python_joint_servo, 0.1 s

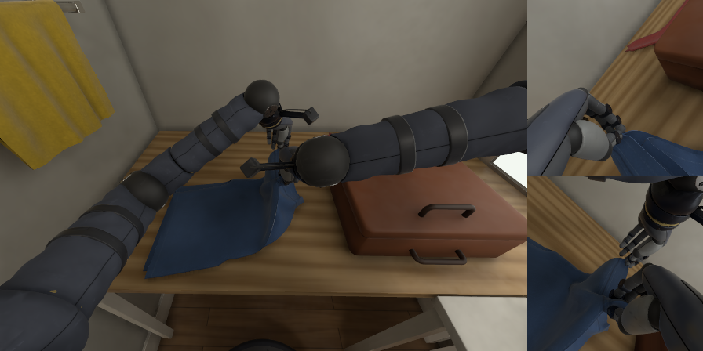R joints 119 25 -111 124 -122 69 -82, 489 -13 948, 18 3 -98, 96 19 18, 0, tips 15 48 121, 22 58 127, 3 55 125, -12 49 122, -28 50 109. L joints 72 13 -53 87 41 -89 37, 630 1 946, 4 -1 -100, -95 31 -4, 0, tips 14 -47 121, 22 -54 126, 5 -55 125, -13 -49 122, -28 -51 110. Torso joints 580. Base. Head 6 43. Camera 133 8 1297, 73 7 -68, 10 -100 0
right.servo_j([2.076, 0.431, -1.937, 2.162, -2.136, 1.208, -1.424])
right.gripper.move(0.000)
right.move_thumb(0.015, 0.048, 0.121)
right.move_index(0.022, 0.058, 0.127)
right.move_middle(0.003, 0.055, 0.125)
right.move_ring(-0.012, 0.049, 0.122)
right.move_little(-0.028, 0.050, 0.109)
left.servo_j([1.253, 0.225, -0.930, 1.511, 0.724, -1.554, 0.648])
left.gripper.move(0.000)
left.move_thumb(0.014, -0.047, 0.121)
left.move_index(0.022, -0.054, 0.126)
left.move_middle(0.005, -0.055, 0.125)
left.move_ring(-0.013, -0.049, 0.122)
left.move_little(-0.028, -0.051, 0.110)
torso.move(0.580)
base.move(0.000, 0.000, 0.000)
head.move(0.098, 0.752)

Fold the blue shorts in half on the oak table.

right.servo_j([2.092, 0.405, -1.905, 2.138, -2.083, 1.210, -1.439])
right.move_thumb(0.021, 0.080, 0.100)
right.move_index(0.019, 0.029, 0.113)
right.move_middle(0.004, 0.044, 0.119)
right.move_little(-0.028, 0.051, 0.109)
left.servo_j([1.271, 0.248, -0.908, 1.523, 0.744, -1.572, 0.629])
left.move_thumb(0.021, -0.079, 0.100)
left.move_index(0.019, -0.031, 0.113)
left.move_middle(0.004, -0.044, 0.119)
left.move_little(-0.028, -0.052, 0.110)
